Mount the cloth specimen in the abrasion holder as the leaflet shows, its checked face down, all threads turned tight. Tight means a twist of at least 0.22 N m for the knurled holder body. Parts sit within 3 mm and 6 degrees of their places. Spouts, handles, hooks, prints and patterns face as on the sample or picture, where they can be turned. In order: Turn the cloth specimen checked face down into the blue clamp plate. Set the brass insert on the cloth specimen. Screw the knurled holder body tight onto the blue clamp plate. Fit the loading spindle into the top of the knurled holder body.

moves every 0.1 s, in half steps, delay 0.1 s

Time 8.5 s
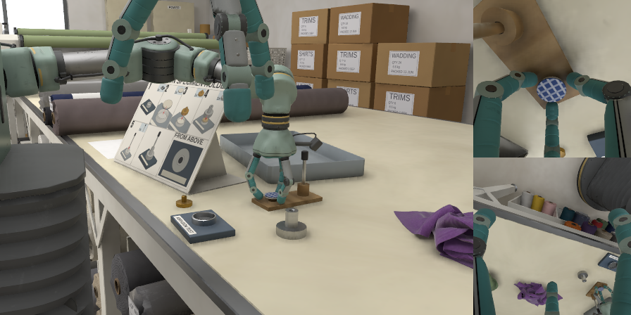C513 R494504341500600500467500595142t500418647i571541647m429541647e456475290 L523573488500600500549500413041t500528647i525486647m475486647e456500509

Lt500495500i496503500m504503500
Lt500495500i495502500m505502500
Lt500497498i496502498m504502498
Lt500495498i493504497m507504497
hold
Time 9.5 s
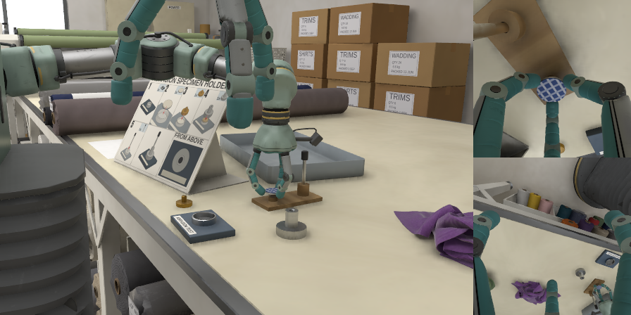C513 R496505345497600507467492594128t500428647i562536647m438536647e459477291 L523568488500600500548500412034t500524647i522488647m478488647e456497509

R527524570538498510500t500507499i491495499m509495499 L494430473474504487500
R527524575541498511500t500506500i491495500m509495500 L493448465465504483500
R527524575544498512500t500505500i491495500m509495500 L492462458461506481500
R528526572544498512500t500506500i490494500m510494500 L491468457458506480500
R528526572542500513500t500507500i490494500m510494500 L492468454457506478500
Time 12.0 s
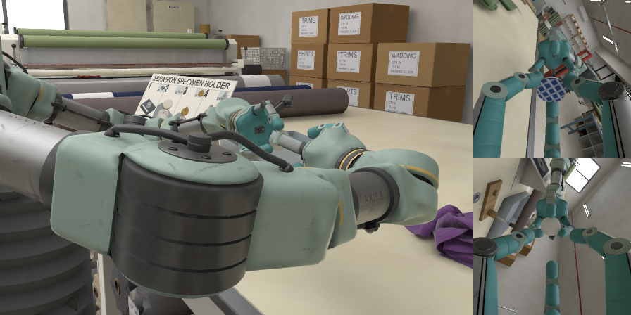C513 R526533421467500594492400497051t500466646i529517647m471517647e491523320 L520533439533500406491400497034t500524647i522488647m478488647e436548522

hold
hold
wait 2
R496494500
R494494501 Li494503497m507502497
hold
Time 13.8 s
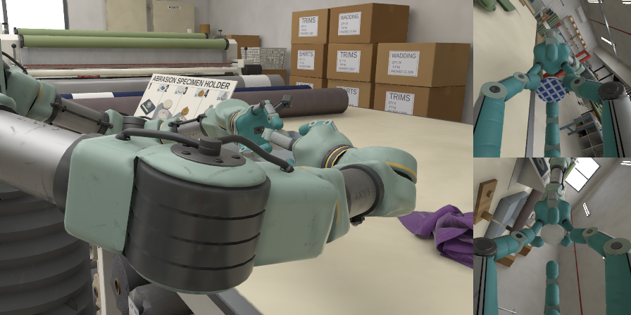C513 R523533430467500594492400497051t500466646i529517647m471517647e493524324 L520533439533500406491400497034t500524647i522487646m478488646e436548522

R484496537
R487498526 Lt500496498m506502498
hold
R494498506
hold
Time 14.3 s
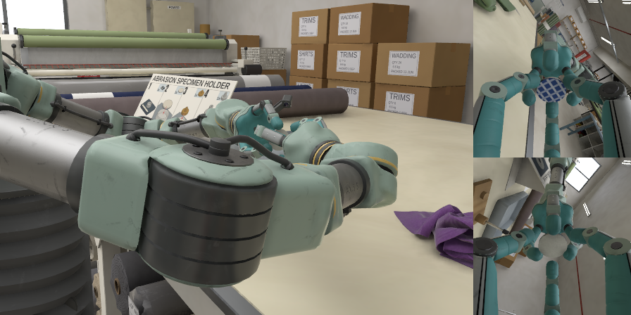C513 R521533436467500594492400497051t500466646i529517647m471517647e494524327 L520533439533500406491400497034t500524646i522487646m478487646e436548522

Rt500505500i495497500m505497500
hold
hold
Rt500505500i495497500m505497500
Rt500505500i495497500m505497500
Ri495497500m505497500
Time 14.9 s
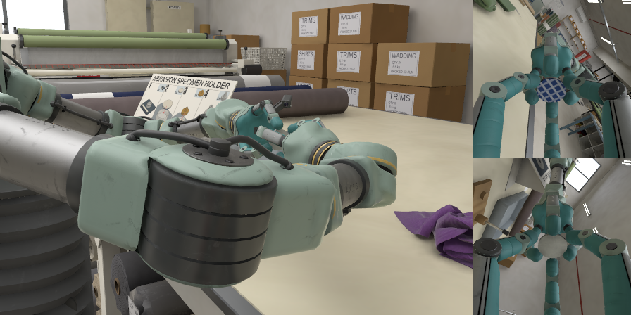C513 R521533436467500594492400497040t500472646i524514647m476514647e494525327 L520533439533500406491400497034t500524646i522487646m478487646e436548522

Rt500505500i499499500m502499500
Rt500503499i495497498m504497498
Rt500505498i492495496m507496496
Rt500504498
hold
Ri493496497m506497498
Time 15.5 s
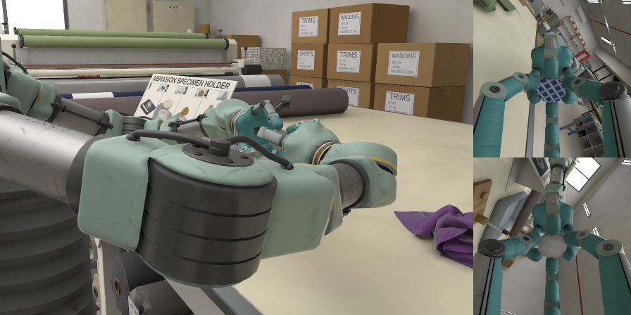C513 R521533436467500594492400497034t500475647i522512647m479512646e494525327 L520533439533500406491400497034t500524646i522487646m478487646e436548522

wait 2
Lt500498499i496502499m503502499
Lt500499500i499500500m501500500
Lt500501500i501499500m499499500
Lt500503500i502499500m498499500
Lt500504500i503498500m497498500
Lt500508500i506496500m494497500
Lt500509500i507496500m493496500
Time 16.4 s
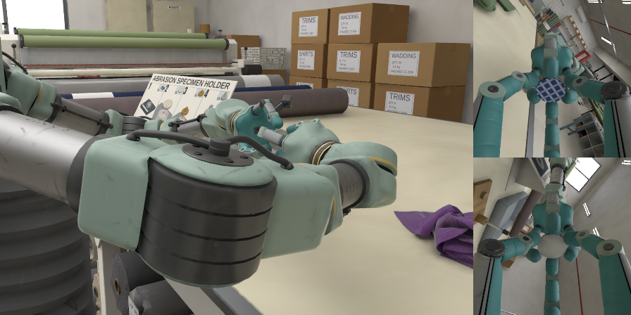C513 R521533436467500594492400497034t500475647i522512647m478512646e494524327 L520533439533500406491400497039t500527646i524486647m476486646e436548522

hold
hold
hold
R499496494 L495496507m499500500
R504498479499500498500e499492494 L490496522
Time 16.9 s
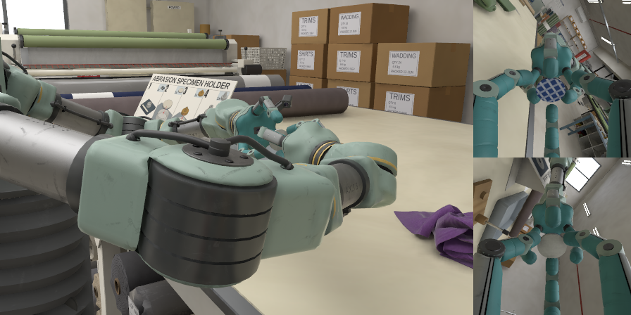C513 R521533436467500594492400497034t500475647i522512647m478512646e494525327 L520533439533500406491400497056t500536646i531482647m469482646e436548522

R503500473493500495500 L481494543503500501500
R490504483478500490500 L473492569505500501500
R473508502464500486500 L471480577515500505500
R462510515456500484500 L476466570526500508500
R457512522454498485500 L483452551536500514500
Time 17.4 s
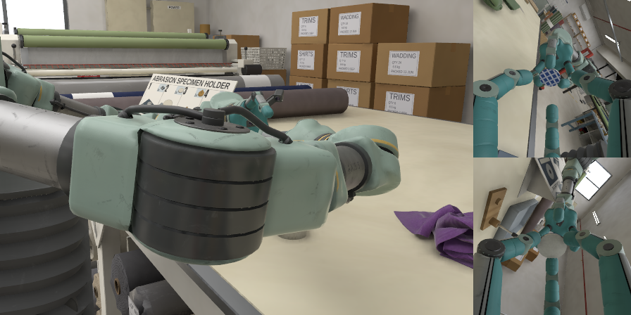C513 R519535433468515593486402511034t500475647i522512647m478512646e494519324 L516531451533505406493401492056t500536646i531482647m469482646e432546528

R458512524454498485500 L489446537541500515500
R460514523455498482500 L492446530544500516500
R460514523455500482500 L493446527546500515500
R459514521455500482500 L493446527546500515500t500493500i493504500m506504500
R458514524453500483500 L493444527543500514500t500489500i489506500m510506500
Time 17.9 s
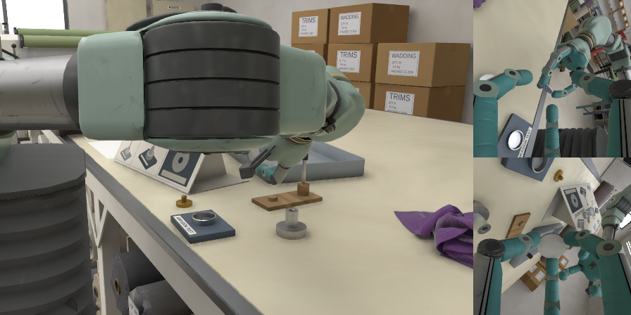C513 R510540439471552580473415546034t500475647i522512647m478512646e496497329 L514520460530541414505409458054t500535646i530482647m470483646e433517536

R458514524453500483500 L493444527543500514500t500489500i489506500m510506500
R458514524454500485500 L493446525543500514500t500499500i497502499m502501499
R458514524456500484500 L492448526544500516500t500495499i493504497m507504498
R458514524456498484500 L493454527544500516500t500499500i499501500m501500500
R458514524455498482500 L492460530544500516500t500496499i495503499m505502499
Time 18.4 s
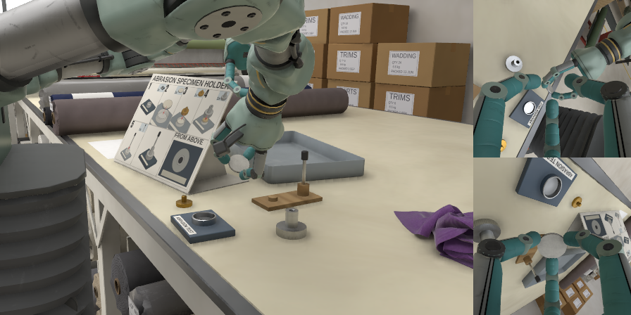C513 R502544443478577560465437569034t500475647i522512647m478512646e495479341 L513511466525567430514426434032t500525646i520488645m479488646e436497533

R458514524453500483500 L491470536544500516500t500497499i495503499m504502499
R458514524455500482500e463418628 L489484541544500516500t500501500i501500500m499500500
R458516524455500482500 L489500545544500516500t500498500i498501500m502502500
R458516524455500482500 L489516553543500514500t500501501i503499501m499499501
R459516526456500484500 L487532558543500514500i499501500m501500500
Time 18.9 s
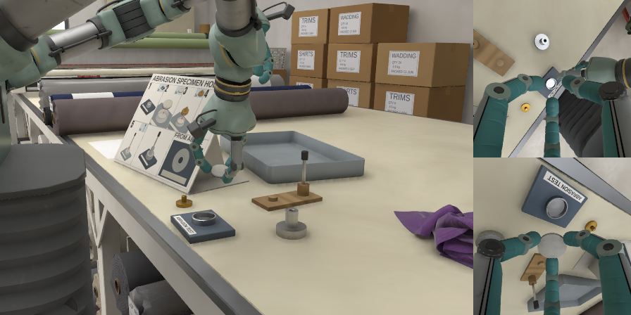C513 R493549448491596526458472586034t500475647i522512647m478512646e486457372 L511509477514590459522457412026t500522646i517490646m482490645e439476524

R461516525457500486500 L485550566540502514500t500500501i502499501m499499501
R465514523462498487500 L484568572540500514500t500498500i498501500m502501500
R471512514471498489500t500505498i494497498 L482580577538500513500t500496498i495503498m505503498
R483504507 L484584576538500513500t500499500i501499500m499500500
R493500500494500497500 L485576566532500511500t500501501i503498501m498499501
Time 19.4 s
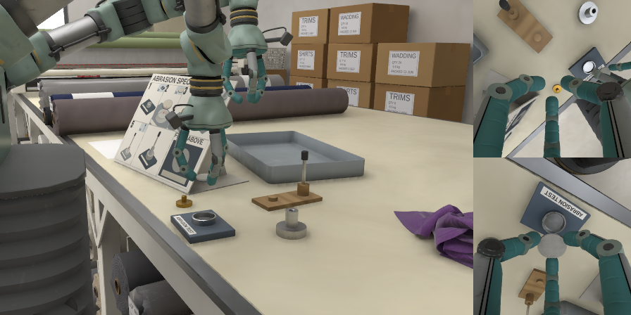C513 R487552452500600500456500590034t500475646i522513647m478512646e477453394 L507524494504599487524487404021t500520645i515492645m484491645e438475523

L489560548526500508500
L492538530517500506500
hold
hold
hold
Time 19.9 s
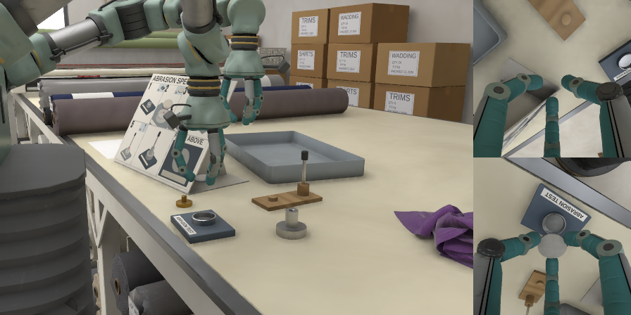C513 R487552452500600500456500590034t500475646i522513647m478512646e476453395 L506533502499600500525500403028t500522647i519489647m481489646e439476524

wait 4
R500498496 L500498496
R501498495 L499498494
hold
hold
R498498497
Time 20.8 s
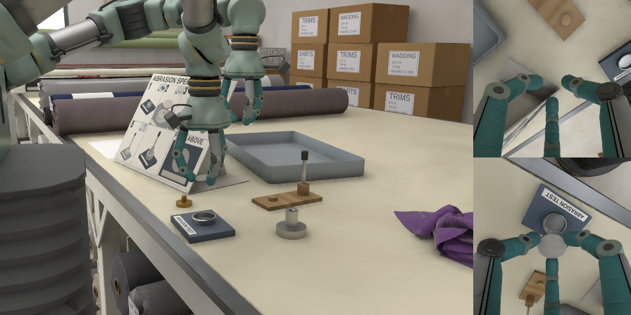C513 R487553451500600500456500590034t500475646i522513647m478512646e477453394 L506533501500600500525500403028t500522647i519489647m481489646e439476523

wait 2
R497508499500502500500
R496520500
R495544503500506500500
R494562506500506500500
R493570504500506500500
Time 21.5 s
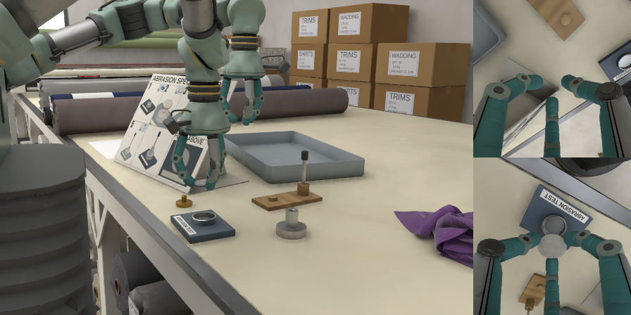C513 R487556452500600500457500590034t500475646i522513647m478512646e477454396 L506533501500600500525500403028t500522647i519489647m481489646e439476523

R497564502
R497548499502502499500
R499534498
R498518497 L498496497
hold
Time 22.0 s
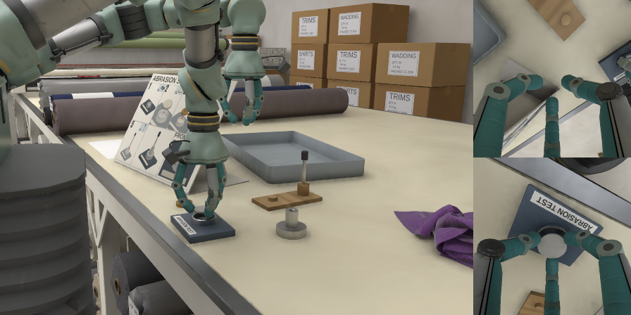C513 R486569453500600500460500592034t500475646i522513647m478512646e480462402 L506533501499600500525500403028t500522647i519489647m481489646e439476523

R498500497
Rt500503499i496497499m505499499
hold
Ri497497499m504499499
Rt500501499i498499499m502499499
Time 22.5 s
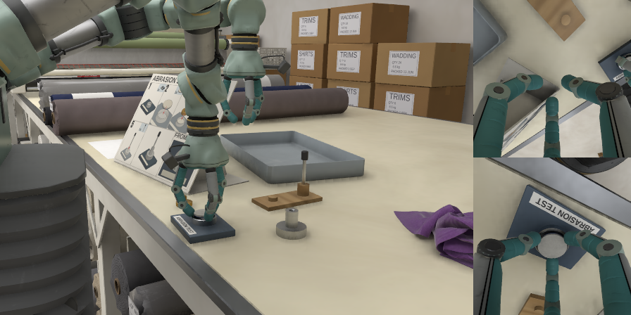C513 R486570453500600500460500592034t500475646i522513647m478513647e480462402 L506533501500600500525500403028t500522647i519489647m481489646e439476523

Rt500499500i500500499m499500500
Rt500498500i501501500m498501500
Rt500497500i502502500m497501500
Rt500496500i503502500m496502500
Rt500496500i505503500m496502500
Rt500497500i504502500
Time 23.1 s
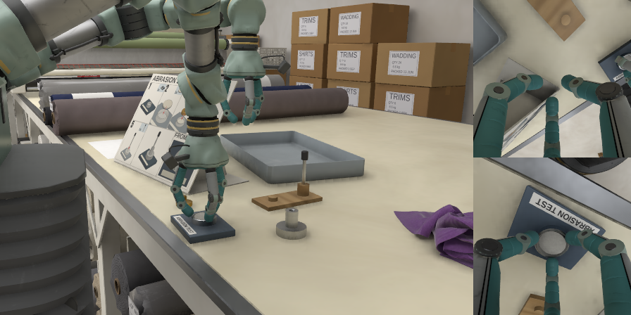C513 R486570453500600500460500592040t500472646i524515647m476514647e480462402 L506533501500600500525500403028t500522647i519489647m481489646e439476523

Rt500498500
Ri501500500
R499496498
R499484498 L492504493
R501466497 L479512487
R519450489500490500500 L461528476
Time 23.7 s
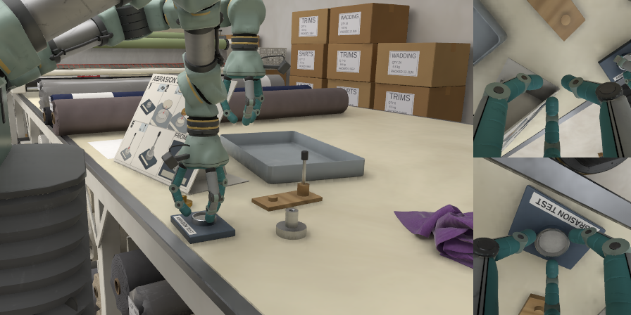C513 R486569453500600500460500592047t500468646i528516647m473516647e479461401 L506533501500600500525500403028t500522647i519489647m481489646e438477524

R544440479500478500500t500497501i502501500m498501500e528500445 L442540467
R572444468500466500500t500489501i509505500m490506500e551522424 L428552459
R591452461500458500500t500487500i510506500m489506500e556534421 L420560454
R599460456500454500500e551540429 L416564451
R600462458500454500500e539536440 L414566451
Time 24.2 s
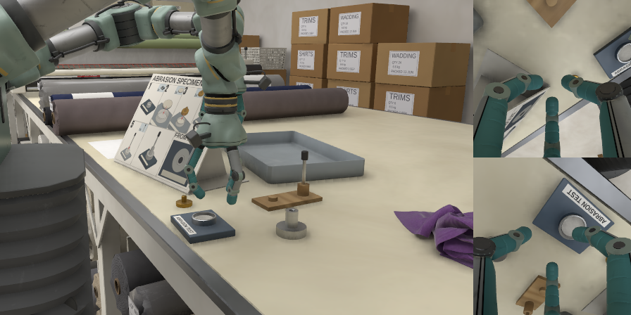C513 R497559448500600500445500583063t500460647i534520647m466520647e485462390 L494542495500600500525500403028t500522647i519489647m481489646e434481531

R599462456500454500500t500499500 L416560454
R600460458500452500500 L420556458
R599460456500452500500e522534471 L436544465
R598462457499452498500e520534479 L453532474
R598462457501452497500 L474518483
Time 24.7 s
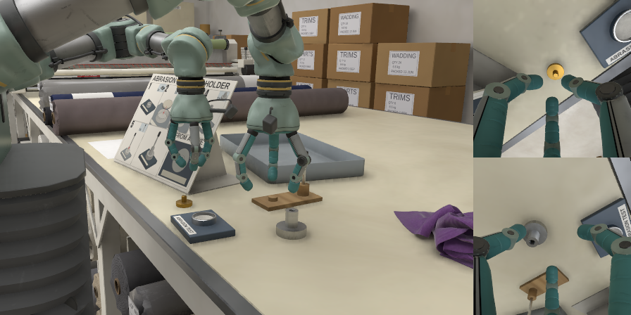C513 R519551439499600500419499559072t500455647i538522647m462522647e492468379 L476556486500600500525500403028t500522647i519489647m481489646e429489537

R596462458501454497500
R581466465500460500500e512532509 L495500496500500500500
R561476474500468500500e511532515
R535486484500460500500e509528511
R515492494501444497500
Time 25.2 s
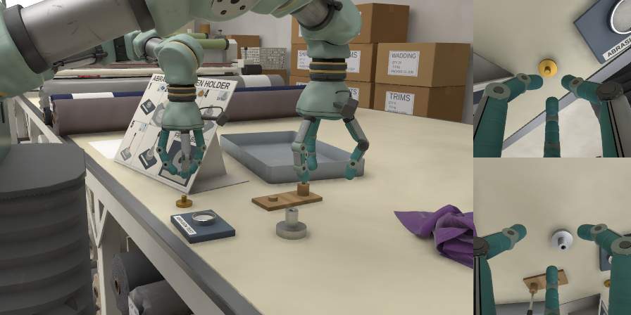C513 R539544431499600500405499531072t500455647i538522647m462522647e495474377 L473559483500600500525500403028t500522647i519489647m481489646e429491538

R501496497499418498500
R496496498499398498500
R496496498500382500500
R497498499500376500500
R497498499500376500500
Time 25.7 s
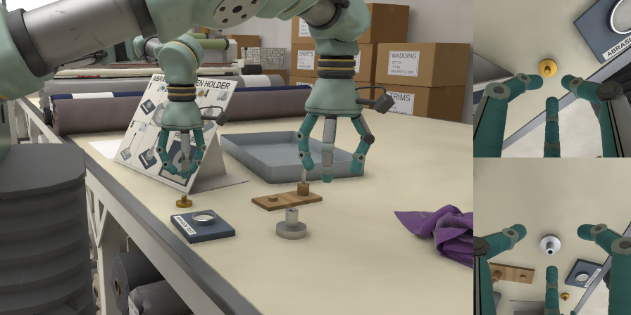C513 R541543430500600500405500470072t500455647i538522647m462522647e495475377 L473558483500600500524500403028t500522647i519489647m481489646e429491538

R497498499500376500500
R496498498500376500500
R496498498500374500500
R498498497500374500500
R498498497500374500500
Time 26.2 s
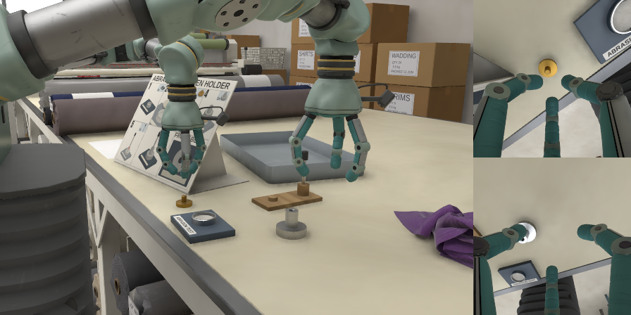C513 R541543431500600500478500402072t500455647i538522647m462522647e496476376 L473558483500600500524500403028t500522647i519489647m481489646e429491538

R498498497501376502500
R496498498501376502500
R497498499500376500500
R497498499500374500500
R497498499500374500500
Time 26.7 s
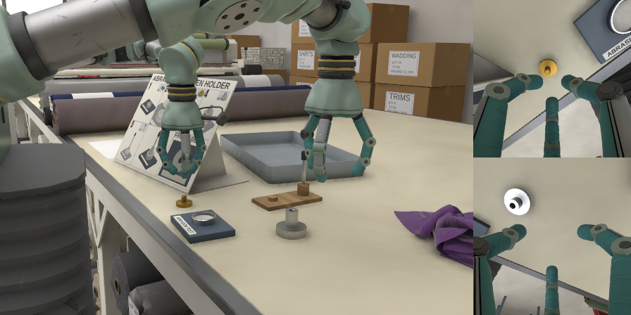C513 R541543431500600500566500425072t500455647i538522647m462522647e496477376 L473558483500600500524500403028t500522647i519489647m481489646e429491538

R496498498500376500500
R498496497500390500500
R498496497500408500500
R499496498500440500500
R497498499500468500500
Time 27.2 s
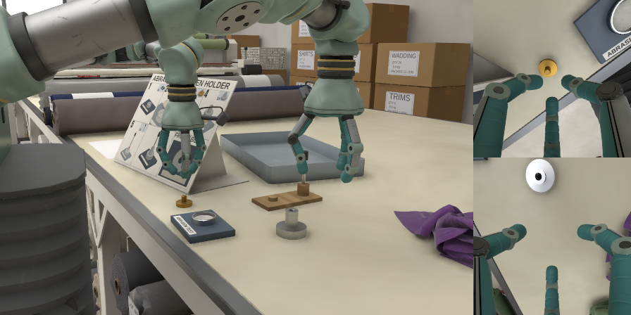C513 R541543430500600500600500494072t500455647i538522647m462522647e496477376 L473558483500600500524500403028t500522647i519489647m481489646e429491538

hold
hold
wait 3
L498498501
R495498499
hold
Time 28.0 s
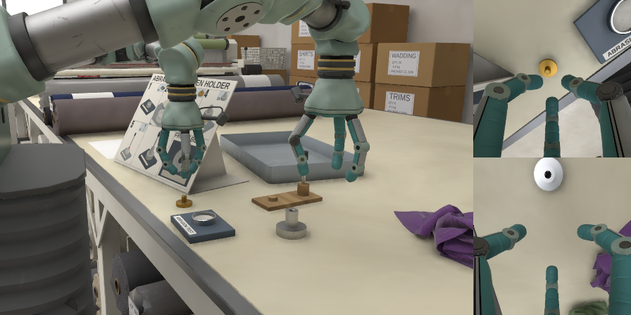C513 R541543431500600500600500508072t500455647i538522647m462522647e496477376 L473558484500600500524500403028t500522647i519489647m481489646e429491538

hold
hold
L497514502
L496532505
L497558506
L497570506
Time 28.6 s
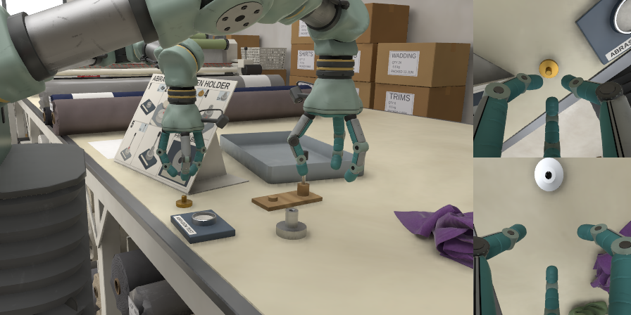C513 R541543431500600500600500508072t500455647i538522647m462522647e496477376 L473561484500600500525500403028t500522647i519489647m481489646e429492538

L498566504
L498550501
L499526498
L499510498
hold
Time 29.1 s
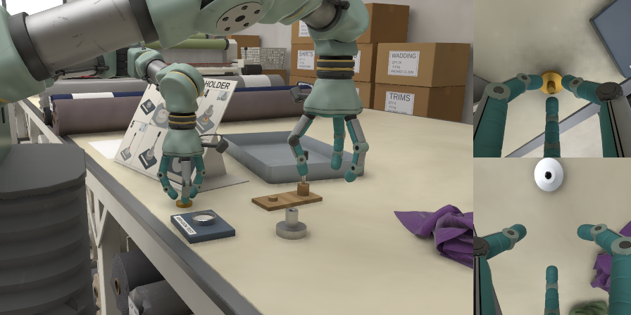C513 R541543431500600500600500508072t500455647i538522647m462522647e496477376 L473574485500600500524500403028t500522647i519489647m481489646e430500539

hold
Lt500494500i496502500m504502500
hold
Lt500494500i496502500m504502500
Lt500494500i496503500m504503500
Lt500494500i496503500m504503500
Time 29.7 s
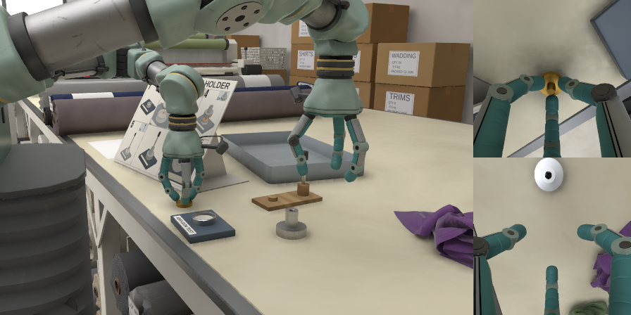C513 R541543431500600500600500508072t500455647i538522647m462522647e496477376 L473574485500600500524500403018t500516647i516491647m485491647e430500539

Lt500494500i496503500m504503500
Lt500494500i495502500m505503500
Lt500498500i495502500m505502500
Lt500497498i496502498m504502498
Lt500492495i490506493m510506493
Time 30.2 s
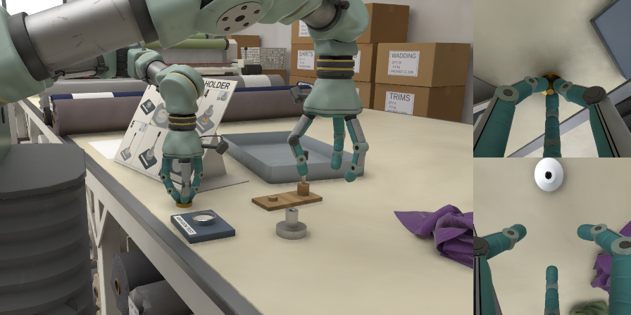C513 R541543431500600500600500508072t500455647i538522647m462522647e496477376 L473574485500600500524500403009t500510648i512493648m489494648e430500539

Lt500487492i484509489m515509489
Lt500486492i483510489m516509489
Lt500487493i484509490
hold
hold
L497484499i484510490
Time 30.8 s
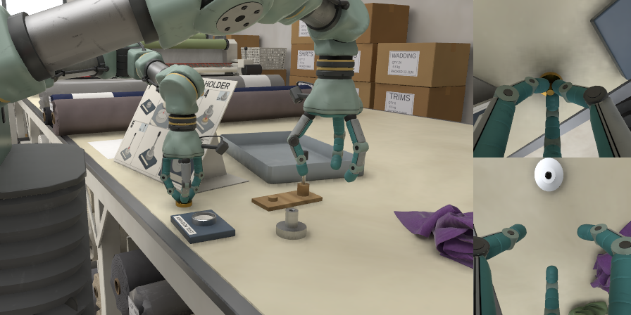C513 R541543431500600500600500508072t500455647i538522647m462522647e496477376 L473574485500600500524500403006t500509646i511494646m490495646e430500539

L500468496
L506448478
L514438457
L525436432
L533438414
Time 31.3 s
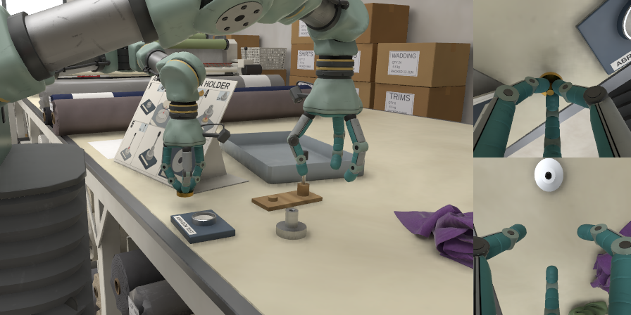C513 R541543431500600499600500508072t500455647i538522647m462522647e496477376 L475564480500600500524500403006t500509646i511494646m490495646e434494535

L538444402
L539446399
L534450404
L532452412
R497496499 L525462432
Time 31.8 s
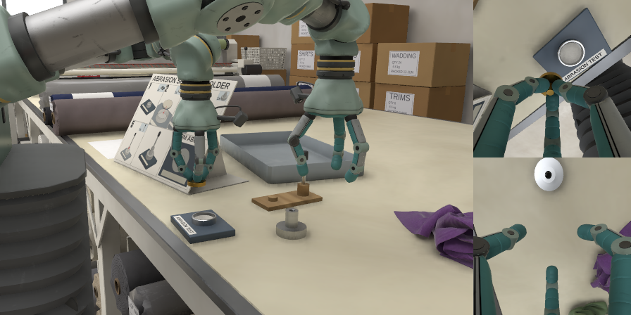C513 R541543430500600500600500508072t500455647i538522647m462522647e496477376 L483554461500600500524500403006t500509646i511494646m490495646e445489522

L519472452
L508484474
Lt500488494m516507490
hold
hold
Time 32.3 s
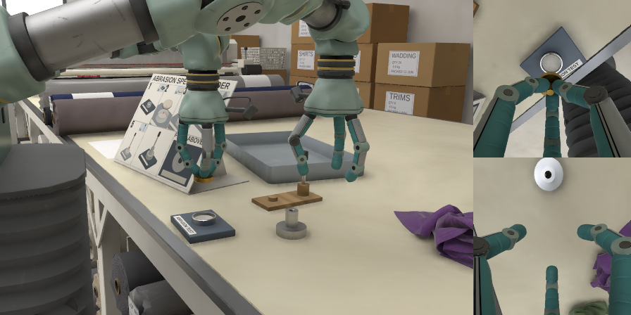C513 R541543430500600500600500508072t500455647i538522647m462522647e496477376 L486550452500600500525500403006t500509646i511494646m490494646e451485513

hold
hold
L498498501
L497498502
hold
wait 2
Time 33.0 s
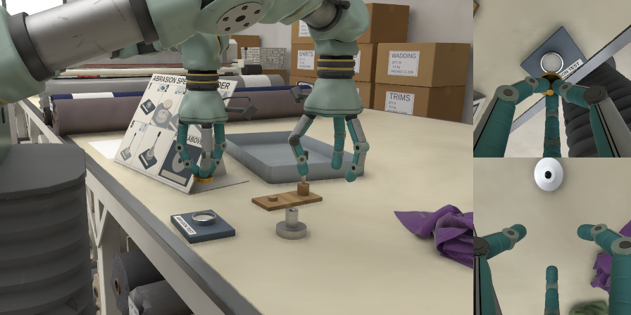C513 R541543431500600500600500508072t500455647i538522647m462522647e496477376 L486550453500600500524500403006t500509646i511494646m490494646e451485513

L499512498
L501528497
L501556495
L501572495
L500576496
L499564498
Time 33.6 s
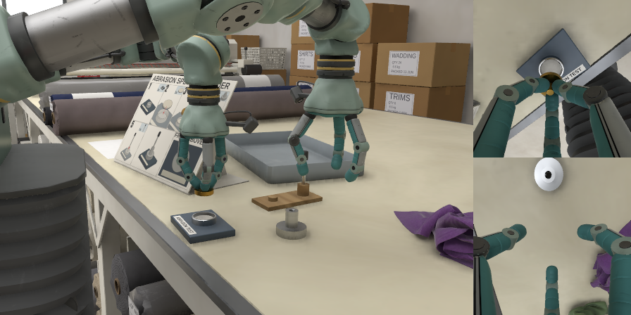C513 R541543431500600500600500508072t500455647i538522647m462522647e496477376 L487558452500600500524500403006t500509646i511494646m490494646e452491513

L497546499
L497530499
L497514499
hold
hold
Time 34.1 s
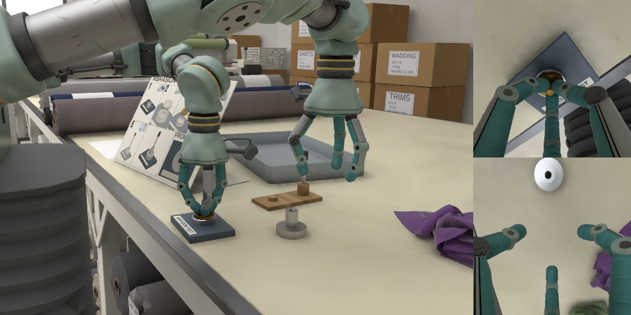C513 R541543431500600500600500508072t500455647i538522647m462522647e496477376 L487569452500600500524500403006t500509646i511494646m490494646e454498512

hold
Lt500494497i491505495m508504495
L497498499t500499500i499500500m501500500
Lt500502500i501499500m499499500
Lt500503500i503499500m498499500
Lt500504499i503499499m497498499
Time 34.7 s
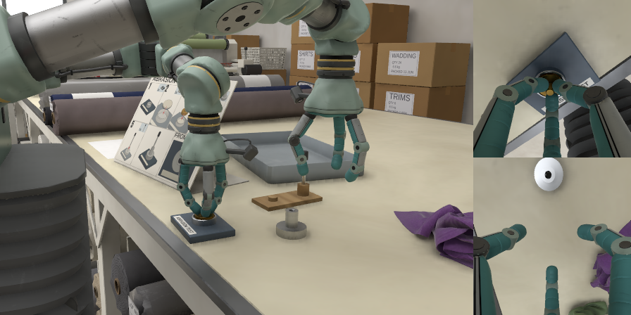C513 R541543431500600500600500508072t500455647i538522647m462522647e496477376 L487569452500600500524500403009t500510647i512493647m488493647e454498512

Lt500510500i507496500m493496500
Lt500510500i507496500m493496500
Li504497500m495497500
Lm498499500
hold
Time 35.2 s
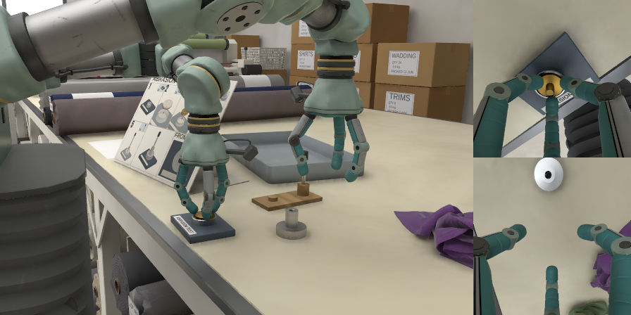C513 R541543431500600500600500508072t500455647i538522647m462522647e496477376 L487569452500600500524500403027t500521646i519489646m482489646e454498512

L498490501
L498478501
L498452501
L498426501
L507416519t500502500i501500500m499499500
L518426552
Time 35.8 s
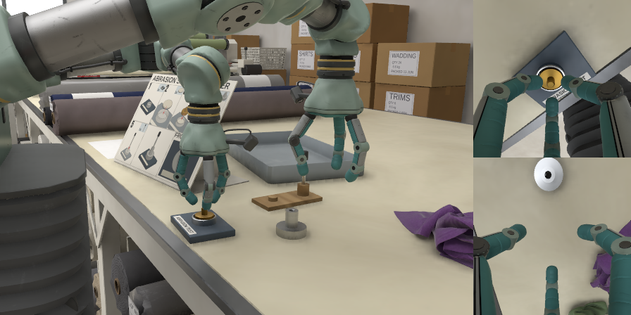C513 R541543431500600500600500508072t500455647i538522647m462522647e496477376 L487563452500600500524500403028t500522646i519489646m481489646e453493513

R493502504 L530446584
R486508512500496500500 L536462602
R475518528500492500500 L538470610
R463530544500488500500 L539472611
R452538558500486500500 L539470611
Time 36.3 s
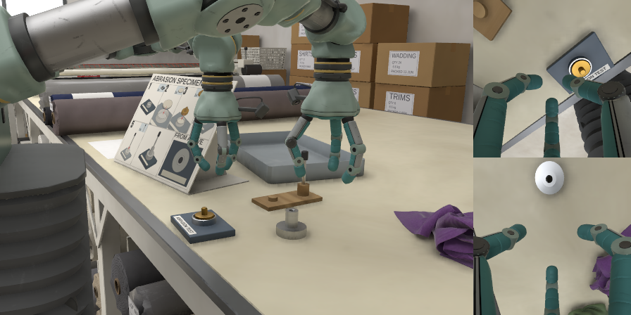C513 R540545432500600500600500510072t500455647i538522647m462522647e496477377 L493551469500600500524500403030t500523646i520489646m480488646e446486520

R448544562500484500500 L540472609
R454538557500486500500 L538472605
R463530544502490499500 L537474599
R476518526502494499500 L530476584
R485508511 L523482563
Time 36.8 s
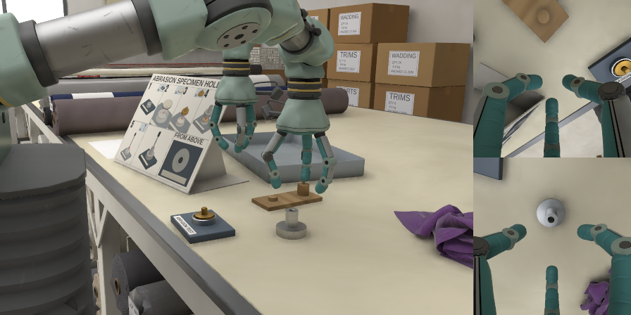C513 R530554446500600500598500520072t500455647i538522647m462522647e496482385 L503545495499600499524500403030t500523646i520489646m480488646e440482526

L513488539
hold
hold
hold
hold
hold
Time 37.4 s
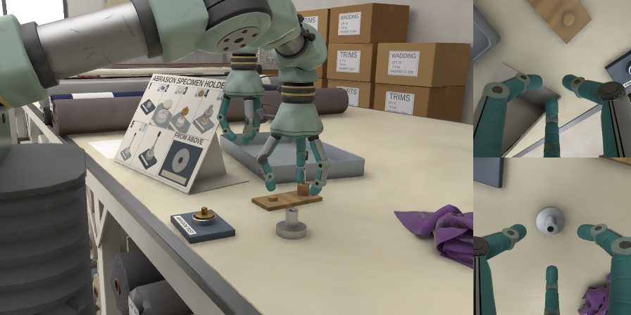C513 R529555447500600500598500521072t500455647i538522647m462522647e496482385 L506543502500600500524500403030t500523646i520489646m480488646e439482526

hold
L498496497
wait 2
R495512499 L498498497
R492528498
R489554497
R489570497
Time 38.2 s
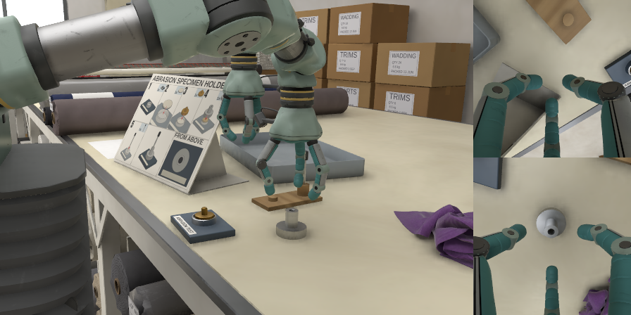C513 R528558447500600500598500521072t500455647i538522647m462522647e497483385 L506543501500600500524500403030t500523646i520489646m480488646e439482526

R492580498
R495574499
R496560498
R496544498
hold
